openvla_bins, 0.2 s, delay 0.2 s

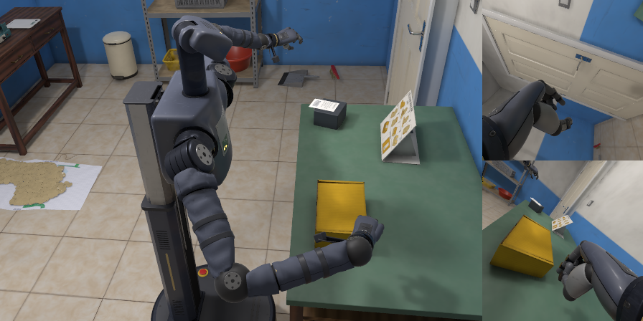R 350 224 1385, 22 48 85, 34 -85 39, 0, tips 21 44 80, 18 48 125, 6 44 74, -10 40 66, -22 39 60. L 256 -540 2237, 43 10 90, -80 51 32, 17, tips 15 -24 124, 15 -69 126, 6 -43 75, -10 -40 66, -21 -39 60. Base. Camera 1987, -6 -80 -60

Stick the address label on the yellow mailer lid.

128 128 128 128 128 128 0 128 128 128 128 128 128 128 128 128 128 128 128 128 128 128 135 134 120 128 139 133 45 128 128 128 128 128 128 128 128 128 128 128 128 128 128 128 128 128 128
